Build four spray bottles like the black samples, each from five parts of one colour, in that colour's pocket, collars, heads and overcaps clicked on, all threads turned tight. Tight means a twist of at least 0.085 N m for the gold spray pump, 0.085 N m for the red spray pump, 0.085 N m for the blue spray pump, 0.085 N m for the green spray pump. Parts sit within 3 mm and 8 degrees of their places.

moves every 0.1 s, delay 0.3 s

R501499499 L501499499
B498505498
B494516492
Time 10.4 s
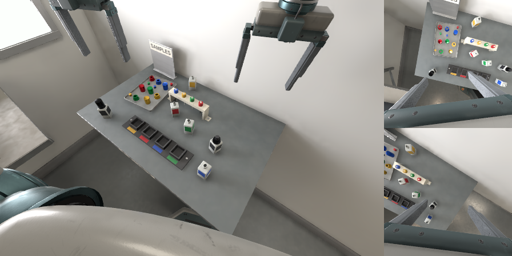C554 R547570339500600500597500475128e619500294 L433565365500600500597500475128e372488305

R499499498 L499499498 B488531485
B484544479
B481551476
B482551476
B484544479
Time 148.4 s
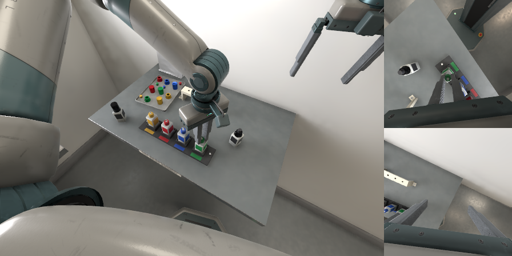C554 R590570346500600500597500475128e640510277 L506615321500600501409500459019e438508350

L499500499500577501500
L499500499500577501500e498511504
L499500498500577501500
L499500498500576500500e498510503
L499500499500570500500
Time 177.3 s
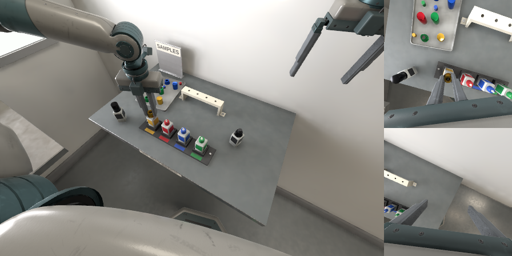C554 R590570346500600500597500475128e640510277 L459614349500600500599500490023e380519334

Le500511504
hold
L499505499
L499499499e497508500
L499495499
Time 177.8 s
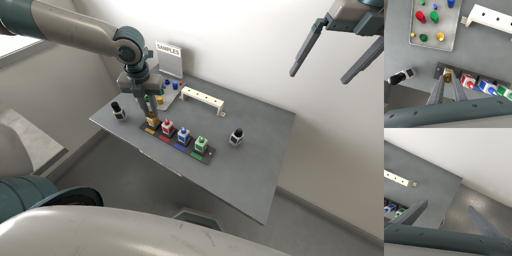C554 R590570346500600500597500475128e640510278 L459616350500600501599500490023e380521335

L500492499
L500491498
hold
hold
hold
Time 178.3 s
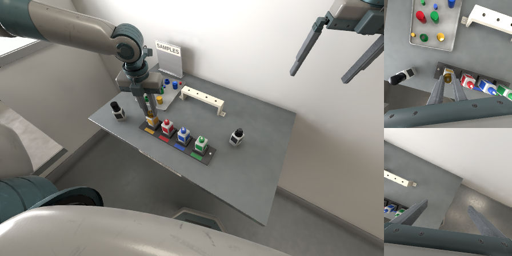C554 R590570346500600500597500475128e640510277 L459615349500600500600500490023e379523334

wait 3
L500503499
L500506499
L500506499
L500503499500500500513
L500501499
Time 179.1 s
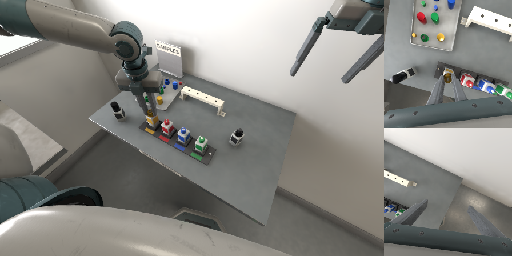C554 R590570346500600500597500475128e640509277 L459614349500600500599500490023e378522334

hold
hold
L500498499
L500493499
L500486499
L500478501
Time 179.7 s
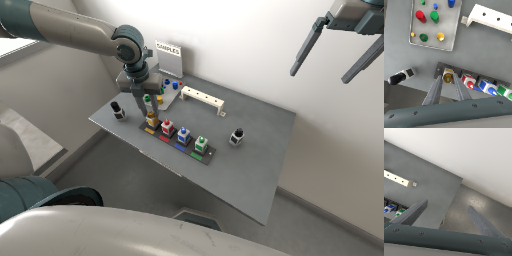C554 R590570346500600500597500475128e640509277 L459616350500600500599500490036e379523334

L499472506500501500500
L499474519500502500500
L498481534e506493502
L497491550500503500500e511499508
L497500560500504500500e516503513
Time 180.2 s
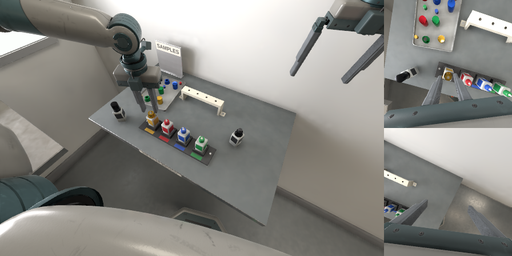C554 R590570346500600500597500475128e640510277 L459609351500600500599500490036e378521333

L497507566500505500500e520507517
L496511568501506500500
L496513568501506500500
L496513569502506500500
L496513569502506500500
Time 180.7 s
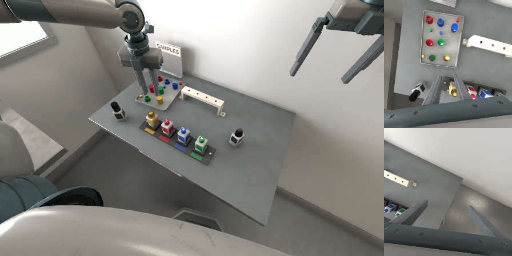C554 R590570346500600500597500475128e640510277 L458607372500600499599499484036e382520335

L496513569502506500500e536516524
L497513568501506501500e541517524
L497514567501506501500e546519525
L497516563502505501500e546523524
L497517556502504500500e544525521
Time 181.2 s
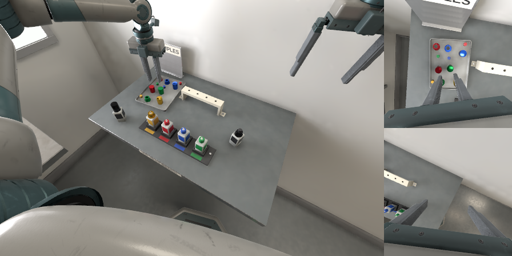C554 R590570346500600500597500475128e640510277 L456613401501600499597499476036e392526344

L498518542502503500500e537525517
L498518528e528521512
L499515515
L499512506
L500507501
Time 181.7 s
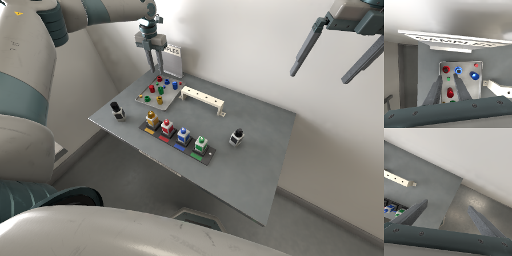C554 R590570345500600500597500475128e640509277 L455619424501600499595499470036e409535352

hold
hold
hold
hold
L500501498
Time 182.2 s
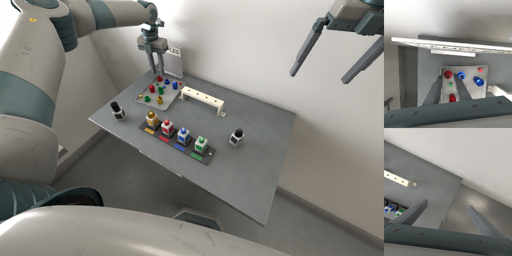C554 R590570345500600500597500475128e640510277 L455624426500600500595500470036e413538354

L500505498
L500510498
L500514498
L500514498
L500512499
L500509499
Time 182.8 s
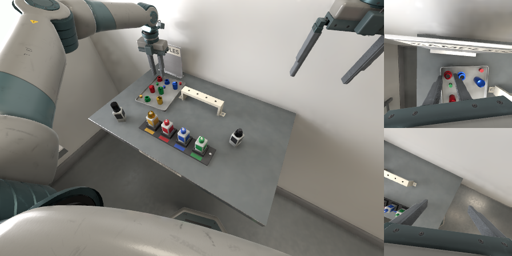C554 R590570345500600500597500475128e640510277 L455626426500600500595500470036e412539354

L500506499
hold
hold
hold
L499499498500500500464
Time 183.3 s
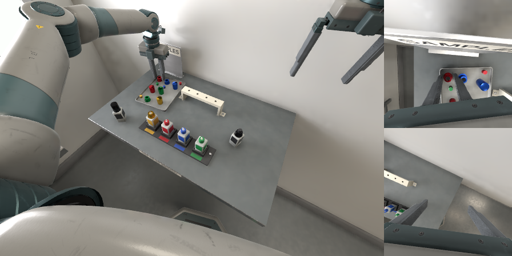C554 R590570345500600500597500475128e640510277 L455631426500600500595500470036e413542354

hold
hold
hold
L500495499
L500488499
L501480496
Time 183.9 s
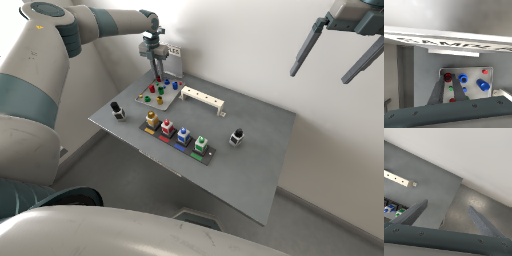C554 R590570345500600500597500475128e640510277 L455631426500600500595500470022e413543354

L502473489e496482497
L505471475
L510472459500499500500
L513475444
L515478434499498500500
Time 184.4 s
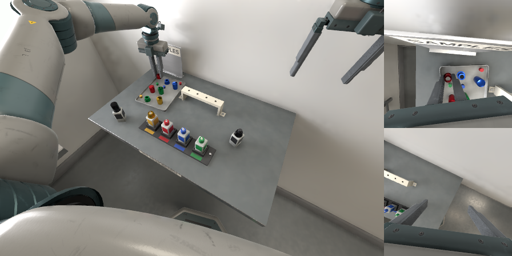C554 R590570345500600500597500475128e640510277 L455625424500600500595500470023e411540353

L515480429499498500500e472479484
L516482427499497500500e476478484
L516482427
L517483426498497499500
L517483426498497499500
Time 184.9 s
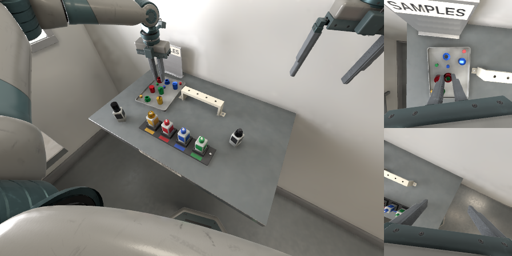C554 R590570345500600500597500475128e640510277 L461615402500600501596501472023e399529347

L516483427498497500500e491484490
L516482427e496482492
L517482427499498500500e500480493
L517484428499498500500
L516487431499498500500
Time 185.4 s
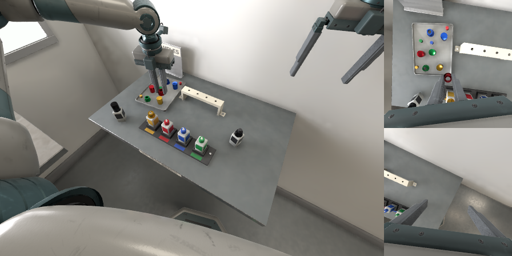C554 R590570346500600500597500475128e640509277 L467609373500600501597500476023e391521341

L514492441499498500500
L511499454
L507505469
L504508483
L501507492
